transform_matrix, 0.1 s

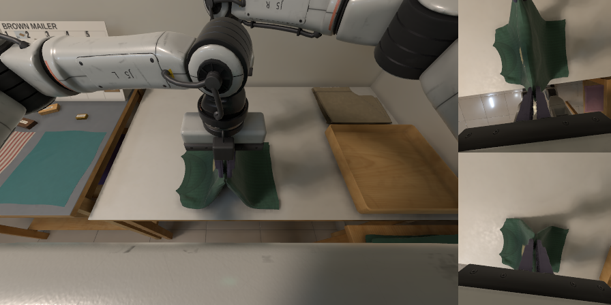R 544 10 1009, 0 0 -100, 0 -100 0, 8. L 325 9 1009, 0 0 -100, 1 -100 0, 8. Base. Head 0 56. Camera 141 0 1361, 56 0 -83, 0 -100 0
right matrix: 1.000 0.001 0.002 0.544 0.001 -1.000 0.002 0.010 0.002 -0.002 -1.000 1.009; gripper: 0.008
left matrix: 1.000 0.005 0.004 0.325 0.005 -1.000 0.003 0.009 0.004 -0.003 -1.000 1.009; gripper: 0.008
base: 0.000 0.000 0.000
head: 0.002 0.979

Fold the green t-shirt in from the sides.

right matrix: 1.000 0.001 0.001 0.543 0.001 -1.000 0.002 0.010 0.001 -0.002 -1.000 1.032
left matrix: 1.000 0.005 0.003 0.324 0.005 -1.000 0.005 0.009 0.003 -0.005 -1.000 1.032
head: 0.003 0.977
